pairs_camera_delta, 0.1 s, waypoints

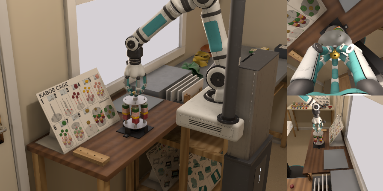R -41 -16 2131, 0 91 40, 83 23 -51, 22, tips 0 -20 146, 19 -6 147, 11 15 147, -12 15 147, -19 -6 147. Base. Camera 1918, 0 -91 -41

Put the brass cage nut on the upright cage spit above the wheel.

position x=+0 y=+5 z=+2 rotation rx=+0.0 ry=+0.0 rz=+0.1 grip=-15 thumb thumb_x=+0 thumb_y=+4 thumb_z=-2 index index_x=-9 index_y=+3 index_z=-5 middle middle_x=-5 middle_y=-7 middle_z=-4 ring ring_x=+4 ring_y=-8 ring_z=-4 little little_x=+9 little_y=+5 little_z=-5 | base forward=+0 left=+0 turn_left=+0.0
